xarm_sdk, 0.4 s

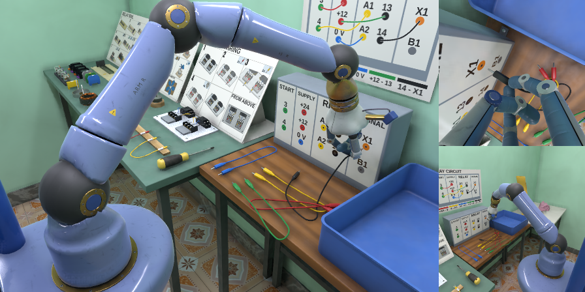R 653 -159 141, 35 -6 -94, -93 13 -35, 13, tips 0 28 102, 8 -1 142, -7 -1 142. Base. Camera -34 -523 582, 53 68 -50, 78 -62 -2
arm.set_servo_cartesian([652.8, -159.4, 140.7, -159.3, -0.3, -98.2])
arm.set_gripper_position(77)
arm.move_thumb(0.0, 28.2, 102.3)
arm.move_index(7.6, -1.4, 142.0)
arm.move_middle(-7.3, -0.8, 141.7)
base.move(0.0, 0.0, 0.0)

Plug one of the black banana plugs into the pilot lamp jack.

arm.set_servo_cartesian([660.9, -160.4, 141.3, -159.3, -0.3, -97.2])
arm.set_gripper_position(95)
arm.move_index(-9.4, -3.6, 131.7)
arm.move_middle(8.6, -3.0, 132.3)
base.move(0.0, -0.1, 0.0)
